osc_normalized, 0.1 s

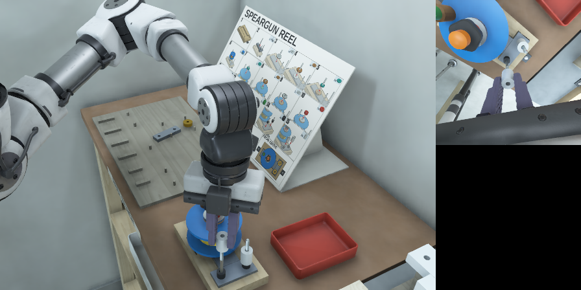R 496 -267 981, -9 -7 -99, 61 -79 0, 19. Base. Camera 191 -638 1503, 51 64 -58, 78 -62 0

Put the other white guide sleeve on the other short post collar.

[-0.001, -0.002, -0.013, 0.000, 0.000, 0.000, 1.00, 0.000, 0.000, 0.000]
